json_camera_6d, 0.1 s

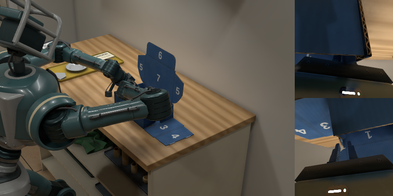R 49 37 1728, 62 31 72, -61 -40 69, 23. L -55 -18 1923, 46 49 74, -51 -53 67, 15. Base. Camera 964, 0 -87 -50
{"right": {"position": [0.049, 0.037, 1.728], "rotation": [-0.500, 0.864, 0.058, -0.607, -0.397, 0.689], "gripper": 0.023}, "left": {"position": [-0.055, -0.018, 1.923], "rotation": [-0.724, 0.689, -0.003, -0.511, -0.534, 0.673], "gripper": 0.015}, "base": [0.000, 0.000, 0.000]}

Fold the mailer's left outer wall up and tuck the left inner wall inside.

{"right": {"position": [0.063, 0.025, 1.698], "rotation": [-0.503, 0.863, 0.053, -0.606, -0.395, 0.690], "gripper": 0.023}, "left": {"position": [-0.052, 0.001, 1.939], "rotation": [-0.728, 0.685, 0.005, -0.524, -0.562, 0.640], "gripper": 0.010}, "base": [0.000, 0.000, 0.000]}
